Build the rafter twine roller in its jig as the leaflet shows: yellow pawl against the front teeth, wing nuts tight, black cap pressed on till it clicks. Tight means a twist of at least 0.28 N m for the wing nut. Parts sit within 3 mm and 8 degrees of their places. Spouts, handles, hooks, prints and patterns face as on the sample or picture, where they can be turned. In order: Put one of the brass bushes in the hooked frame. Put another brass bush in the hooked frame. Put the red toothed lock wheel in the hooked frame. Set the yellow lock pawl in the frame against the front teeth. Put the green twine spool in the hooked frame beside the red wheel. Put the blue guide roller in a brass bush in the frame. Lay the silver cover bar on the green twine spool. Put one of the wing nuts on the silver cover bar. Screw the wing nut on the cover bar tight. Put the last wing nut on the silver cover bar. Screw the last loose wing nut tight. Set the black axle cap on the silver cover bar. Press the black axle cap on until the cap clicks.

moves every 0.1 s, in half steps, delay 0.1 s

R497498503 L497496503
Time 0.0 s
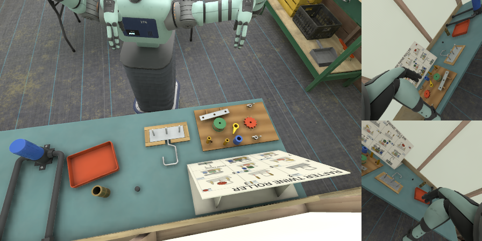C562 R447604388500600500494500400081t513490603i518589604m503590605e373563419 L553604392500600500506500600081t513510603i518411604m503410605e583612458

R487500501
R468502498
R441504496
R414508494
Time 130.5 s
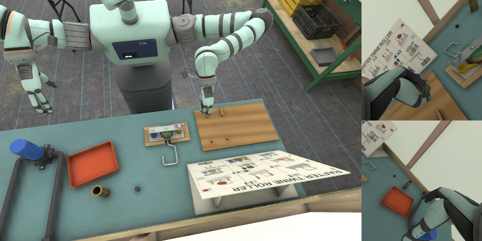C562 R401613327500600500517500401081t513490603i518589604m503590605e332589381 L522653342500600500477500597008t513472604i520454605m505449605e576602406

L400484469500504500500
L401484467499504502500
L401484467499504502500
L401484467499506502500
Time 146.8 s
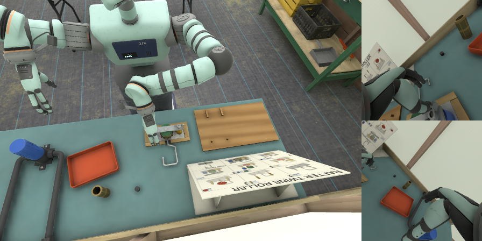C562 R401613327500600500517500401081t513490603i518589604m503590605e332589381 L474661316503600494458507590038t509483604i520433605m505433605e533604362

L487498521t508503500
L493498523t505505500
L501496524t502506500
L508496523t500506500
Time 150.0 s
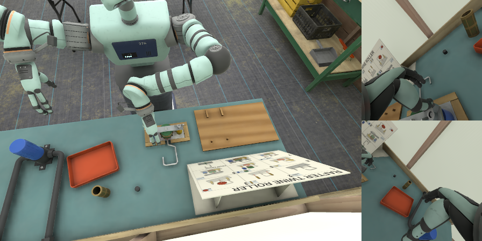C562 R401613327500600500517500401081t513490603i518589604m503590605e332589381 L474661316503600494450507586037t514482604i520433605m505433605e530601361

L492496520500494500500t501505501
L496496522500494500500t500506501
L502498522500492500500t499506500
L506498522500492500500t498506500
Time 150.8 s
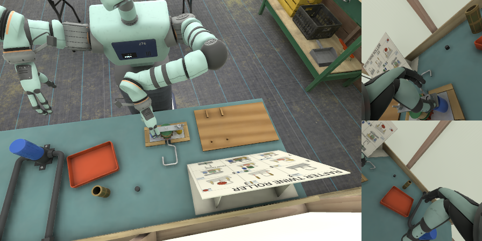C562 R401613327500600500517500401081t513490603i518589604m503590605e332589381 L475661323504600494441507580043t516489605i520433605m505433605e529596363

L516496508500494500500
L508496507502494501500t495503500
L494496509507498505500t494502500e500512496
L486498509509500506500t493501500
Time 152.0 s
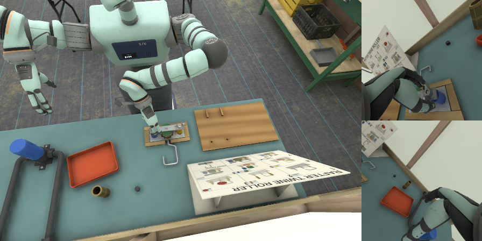C562 R401613327500600500517500401081t513490603i518589604m503590605e332590381 L474662326501600500437501578039t513486605i519438605m504432605e528596362

Li500505500
Li500504500
Li500506499
Lt500498499i500507499
Lt500497499i500508498
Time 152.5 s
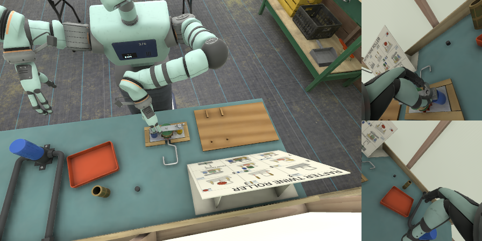C562 R401613327500600500517500401081t513490603i518589604m503590605e332590381 L474662326501600500437501578028t513477605i518444606m503430605e528596362

Lt500496499
Lt500496499
Lt499495499i500506498
hold
L499498502500504500500t499494499i500505498
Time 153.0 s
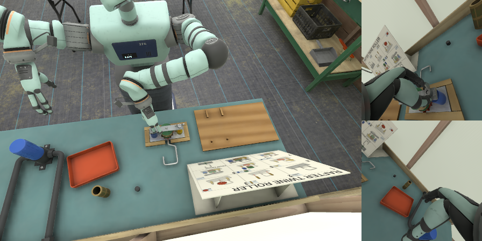C562 R401613327500600500517500401081t513490603i518589604m503590605e332590381 L474662326501600500437501578026t513476604i518445605m503430605e528596362

L499498502500512500500
L501496503499522502500
L501496503499530502500
L501496503500534500500
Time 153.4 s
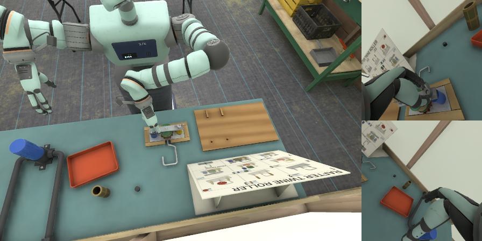C562 R401613327500600500517500401081t513490603i518589604m503590605e332590381 L474662326500600500447500584025t513475604i518444605m503430605e533600363

L501496503500536500500
L501498503500536500500
L501498503500536500500t499502500i500501500
L501496503500538500500i500501501
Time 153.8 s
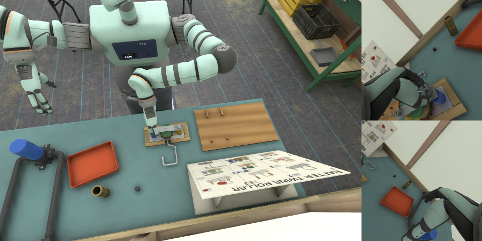C562 R401613327500600500517500401081t513490603i518589604m503590605e332590381 L474662326500600500468500595025t513475604i518444605m503430605e538604364

L501496503499538502500t497503500i500502501
L499498502499536502500t495501500i501505500
L499498502500536500500t493500499i502506499
L499498502500538500500t491498499i502507498
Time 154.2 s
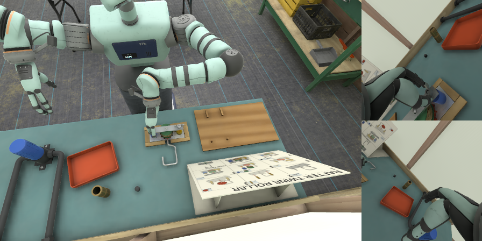C562 R401613327500600500517500401081t513490603i518589604m503590605e332590381 L474662326500600500495500600028t515477605i517443606m503430605e546610366

L499498504500538500500
L500498504500538500500
L500498504500538500500t498496500i500500499
L499498504502538501500t497495499i499501498
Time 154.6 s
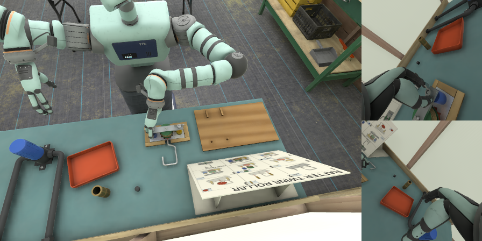C562 R401613327500600500517500401081t513490603i518589604m503590605e332590381 L474662325500600499526500597028t514478605i518444606m503430605e553616370

L499498504502538501500t495493499
L499498502500538500500t491493497i501505498
L497496501499538502500t487493497i503508499
L497496501499538502500t483493496i504511499
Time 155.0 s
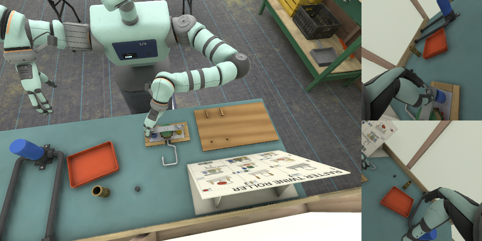C562 R401613327500600500517500401081t513490603i518589604m503590605e332590381 L474662325500600500551500586027t517476605i516442605m503430605e556620372

L497496501500538500500
L497498501500538500500
L499498504500540500500t494499500i501503499
L499498504500540500500t492497499i501503499
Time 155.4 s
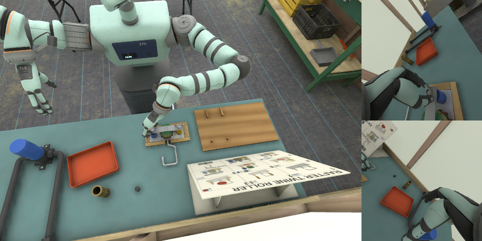C562 R401613327500600500517500401081t513490603i518589604m503590605e332590381 L474662325500600500569500572028t516477605i517444606m503430605e557622373

L499498504500540500500t487495498i502504498
L499498504500540500500t481493497i503506498
L496498505500542500500t474491495i504508498
L496498505500542500500t472491494i504510498
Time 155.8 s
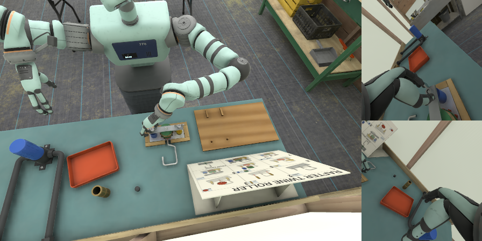C562 R401613327500600500517500401081t513490603i518589604m503590605e332590381 L474662325500600500586500551028t520477605i516442605m503430605e557625373

L499498504500536500500
L499498504500530500500
L499498504500526500500t493498499i501502500
L499498504500520500500t488497499i502504500
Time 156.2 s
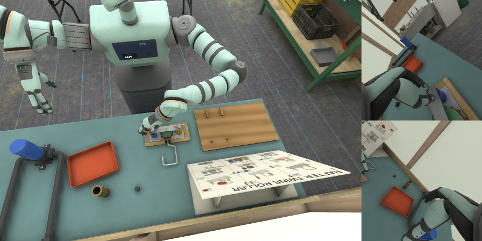C562 R401613327500600500517500401081t513490603i518589604m503590605e332590381 L474662324500600500596500530028t518477605i517443605m503430605e556627372

L499498504500514500500t483495497i503505499
Lt480494497i505507499
Lt477492495i504508498
Lt474491495i504509498
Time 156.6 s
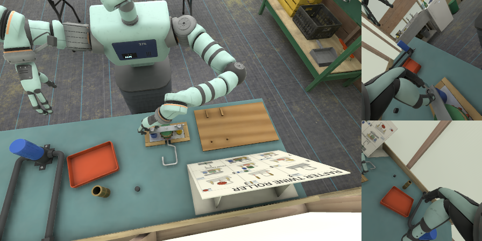C562 R401613327500600500517500401081t513490603i518589604m503590605e332590381 L474662324499600499597501522029t521478604i517443606m503430605e555628371

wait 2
Ri501500500m501500500
Ri502500500
Rm502500500
hold
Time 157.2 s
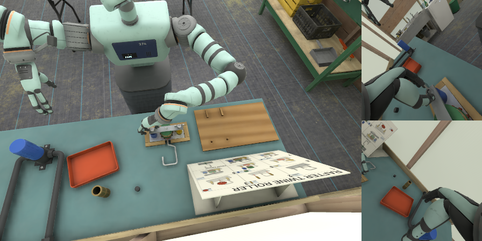C562 R401613327500600500517500401081t513490603i519589604m504590605e332590381 L474662324499600499597501523029t520478604i517443606m503430605e555628371

hold
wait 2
R512504492t500502501i500495501m500497500 L500498506503486499500t492502500i503498500m502502500
R529512477t500508501i500489501m500492500 L502498507503466499500m502508500
R547522458t500512501i500486501m500488500 L502498507500454500500t494500500m501503501
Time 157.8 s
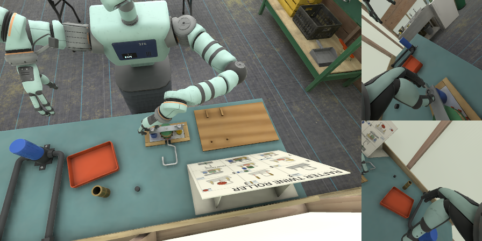C562 R403614326500600500517500401081t513491604i520585605m506588605e332589380 L474662324500600500594500533029t519479604i517443606m505431605e555627371

R561532444t500511501i500489500m500488500 L502498507500446500500t496490497i502504498m500503499
R568536437t500509500i500489500m500488500 L502496507500446500500t498480493i500509497m500506498
R569538435t500505499i500489500m500488500 L500494506500448500500t500477491i500513496m500508497
R571538436t500503498i500489500m500488500 L498482506500454500500t500484495m500505499
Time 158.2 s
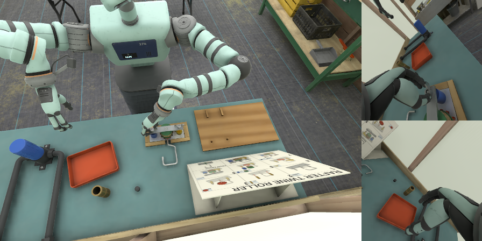C562 R416621313500600501517501401054t513504606i520570606m505572605e342586368 L474662325500600500575500567015t515469602i519445604m505439604e558622373

R571538436t500508499i500495500m500493500e572502438 L500466504500460500500t499491497i500509498m500501500
R570538433t500511500i500496500m500495500 L514446508500470500500t498519506i500492502m500500503
R571536436t500503500m500499500 L531432514500480500500t498521506i501489502m500500502
R571538436t500509499i500493498m500493498 L557440525500480500500
